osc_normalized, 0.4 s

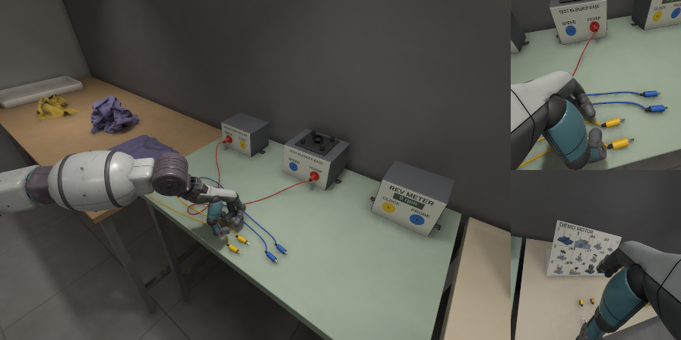R 714 -366 1269, 0 0 -100, 82 -57 0, 119, tips 21 -14 152, 30 130 154, 6 130 155. L 680 294 888, -13 -41 -90, -98 -7 18, 12, tips 24 -36 133, 26 -81 135, 9 -55 93. Base. Camera 340 -84 1485, 61 51 -60, 63 -77 -1

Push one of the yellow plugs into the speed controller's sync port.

[0.000, 0.000, 0.000, 0.000, 0.000, 0.000, -1.00, 0.000, 0.000, 0.000, 0.000, 0.000, 0.000, 0.000, 0.000, 0.000, 0.003, -0.130, -0.065, 0.000, 0.000, 0.014, 0.80, 0.000, 0.000, 0.000, 0.000, 0.000, 0.000, 0.000, 0.000, 0.000, 0.000, 0.000, 0.000]
